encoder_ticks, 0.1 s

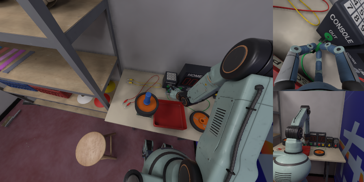R joints 6 38 128 147 39 -85, 495 25 824, 63 27 -73, 39 -92 0, 13, tips 0 -15 146, 10 6 145, -13 9 146. Torso joints 272. Base. Camera 39 224 1506, 51 10 -86, 20 -98 0
2121,2483,3509,3715,2491,1085,13,0,-15,146,10,6,145,-13,9,146,272,0,0,2048

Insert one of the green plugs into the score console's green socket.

2119,2482,3498,3712,2476,1096,9,0,-13,145,11,6,145,-12,7,145,272,0,0,2048
